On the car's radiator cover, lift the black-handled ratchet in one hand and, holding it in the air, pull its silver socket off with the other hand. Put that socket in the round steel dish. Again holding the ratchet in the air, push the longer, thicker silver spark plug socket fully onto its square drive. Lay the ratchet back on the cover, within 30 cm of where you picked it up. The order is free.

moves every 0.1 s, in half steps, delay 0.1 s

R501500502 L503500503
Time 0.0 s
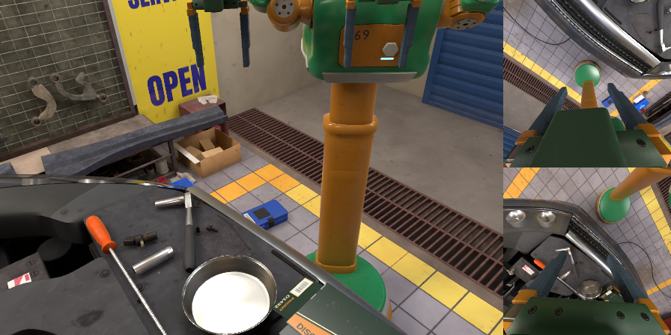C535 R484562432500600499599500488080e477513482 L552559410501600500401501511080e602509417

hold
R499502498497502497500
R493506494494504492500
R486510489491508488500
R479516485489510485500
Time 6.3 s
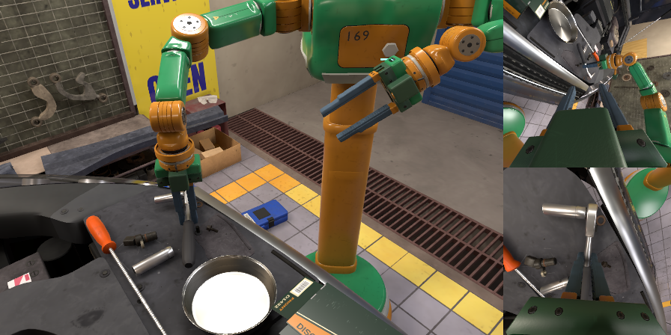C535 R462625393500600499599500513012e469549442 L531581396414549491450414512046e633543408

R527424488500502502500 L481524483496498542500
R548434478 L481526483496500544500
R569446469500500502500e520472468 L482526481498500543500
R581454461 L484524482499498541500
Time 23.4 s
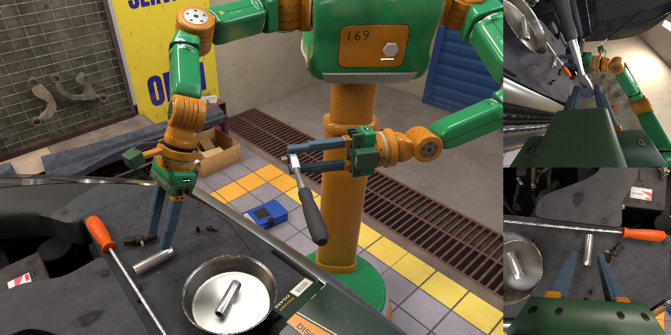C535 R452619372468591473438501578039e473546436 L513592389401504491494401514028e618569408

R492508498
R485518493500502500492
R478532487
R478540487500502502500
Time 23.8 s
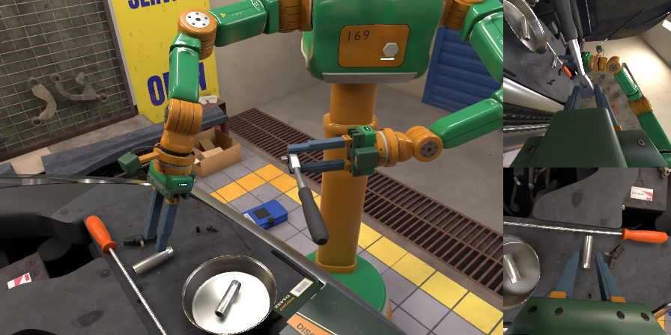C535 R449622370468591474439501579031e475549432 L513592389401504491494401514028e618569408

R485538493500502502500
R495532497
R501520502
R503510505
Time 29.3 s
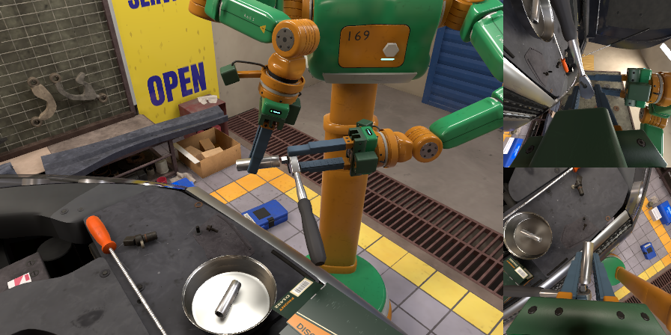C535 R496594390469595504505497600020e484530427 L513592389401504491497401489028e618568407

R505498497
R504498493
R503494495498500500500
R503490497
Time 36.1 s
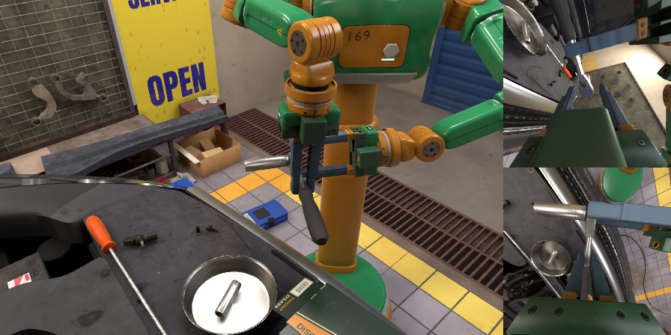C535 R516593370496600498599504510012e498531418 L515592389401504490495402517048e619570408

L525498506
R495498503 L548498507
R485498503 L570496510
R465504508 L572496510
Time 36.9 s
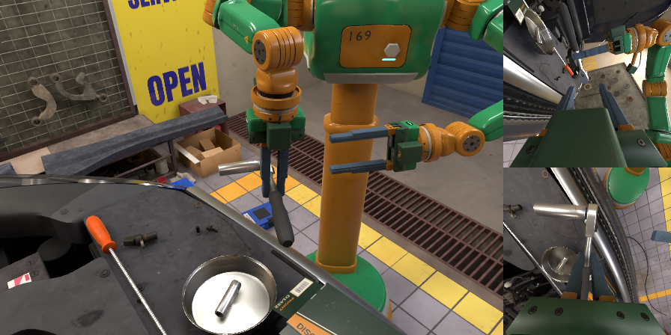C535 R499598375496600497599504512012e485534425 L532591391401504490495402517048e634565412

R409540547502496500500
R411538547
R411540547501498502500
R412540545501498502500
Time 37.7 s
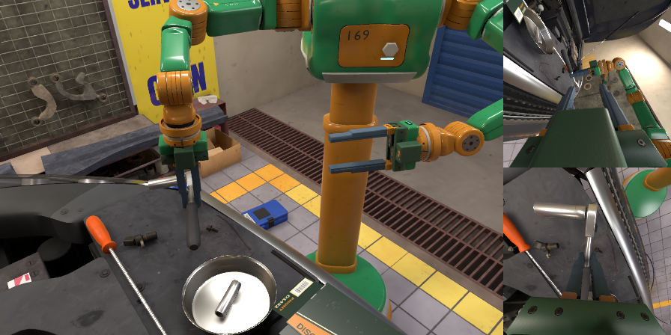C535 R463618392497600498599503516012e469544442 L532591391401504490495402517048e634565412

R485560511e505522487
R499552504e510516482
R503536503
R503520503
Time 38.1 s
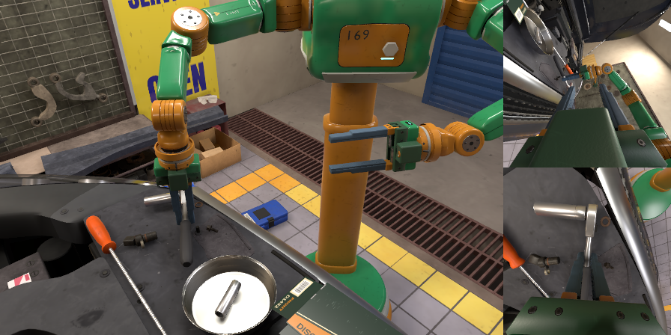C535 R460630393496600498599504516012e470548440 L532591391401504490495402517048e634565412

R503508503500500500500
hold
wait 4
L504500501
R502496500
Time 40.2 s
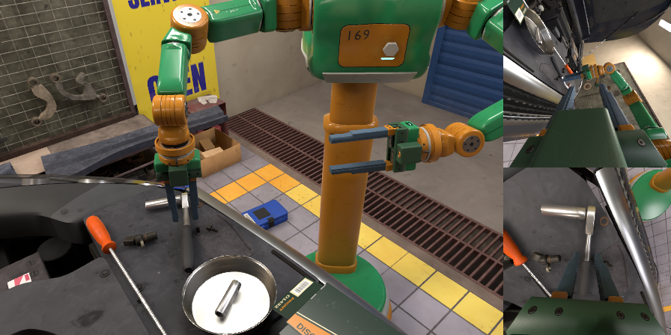C535 R460622393496600498599504516028e469545442 L532591391401503490495402517048e634565411

R502418500
R502434500
R503456503
R503478503
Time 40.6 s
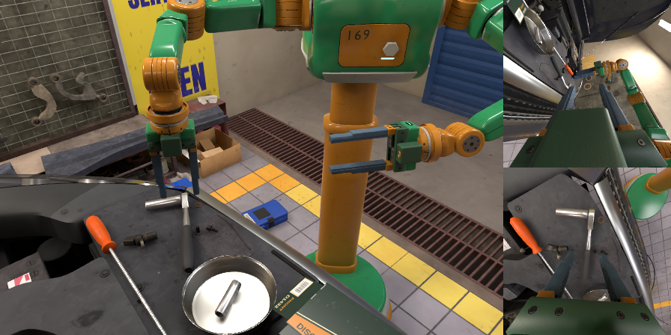C535 R461608393496600498599504516050e468540445 L532591391401503490495402517048e634565411

R501492502
hold
hold
hold
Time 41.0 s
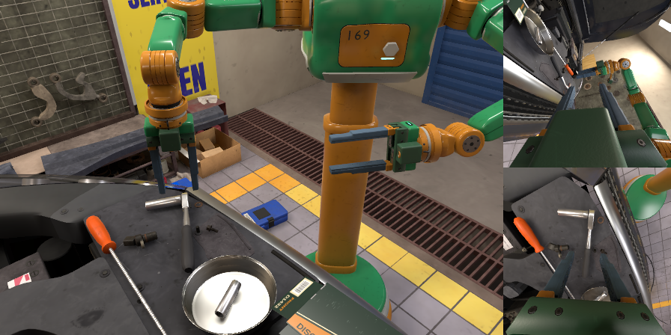C535 R460608393497600498599504516050e468540445 L532591391401503490495402517048e634565411

hold
hold
hold
hold
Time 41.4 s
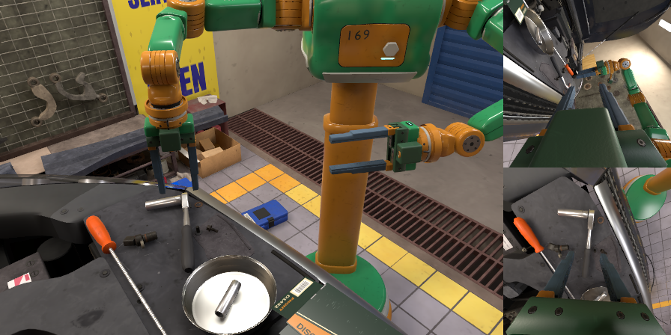C535 R460608393497600498599504516050e468540445 L532591391401503490495402517048e634565411

hold
hold
hold
hold
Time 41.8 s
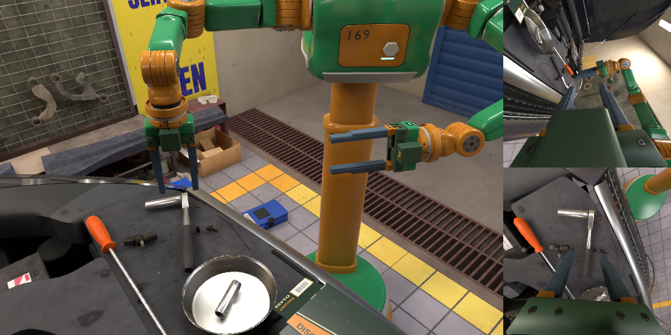C535 R460608393497600498599504516050e468540445 L532591391401503490495402517048e634565411

done
